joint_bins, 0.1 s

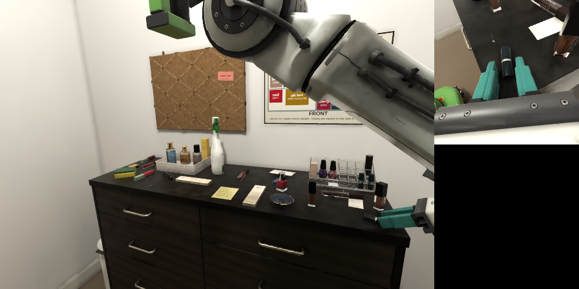R joints 97 54 -101 60 -59 83 -115, 678 -255 19, 29 81 -50, 94 -34 -1, 30. Torso joints 563. Base. Camera 16 -87 361, 88 43 -22, 43 -90 -5

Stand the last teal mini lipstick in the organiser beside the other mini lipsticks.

128 128 128 128 128 128 128 62 128 128 128 128
